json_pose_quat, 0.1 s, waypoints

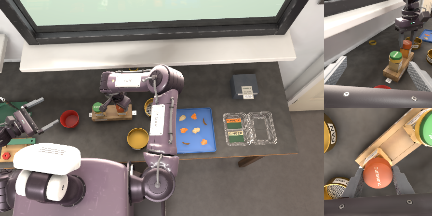R 475 -60 103, 0 0 -100, 59 80 -1, 48. L 422 237 222, 58 -78 -25, -82 -56 -15, 110. Base. Camera -5 -229 1309, 36 -2 -93, -5 -100 0
{"right": {"position": [0.475, -0.060, 0.103], "rotation": [0.000, -0.313, -0.950, 0.003], "gripper": 0.048}, "left": {"position": [0.422, 0.237, 0.222], "rotation": [0.231, 0.676, -0.409, 0.568], "gripper": 0.110}, "base": [0.000, 0.000, 0.000]}

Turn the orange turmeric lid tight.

{"right": {"position": [0.474, -0.061, 0.103], "rotation": [0.001, -0.528, -0.849, 0.000], "gripper": 0.042}, "left": {"position": [0.421, 0.236, 0.222], "rotation": [0.230, 0.676, -0.409, 0.568]}, "base": [0.000, 0.001, 0.000]}
